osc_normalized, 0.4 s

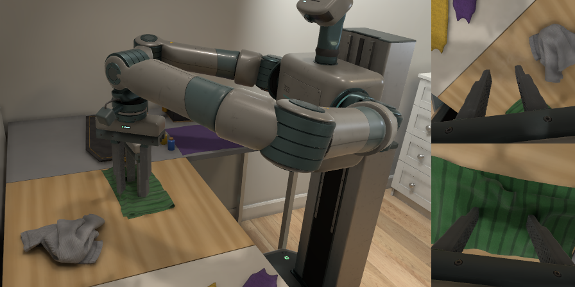R 566 -153 773, 0 0 -100, 10 -99 0, 84. L 644 166 961, 0 0 -100, 83 -56 0, 42. Base. Camera 804 915 1423, -38 -82 -42, -92 40 6

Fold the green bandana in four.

[0.000, -0.003, 0.006, 0.000, 0.000, 0.000, -0.23, 0.002, 0.000, -0.002, 0.000, 0.000, 0.000, 0.34, 0.000, 0.000, 0.000]
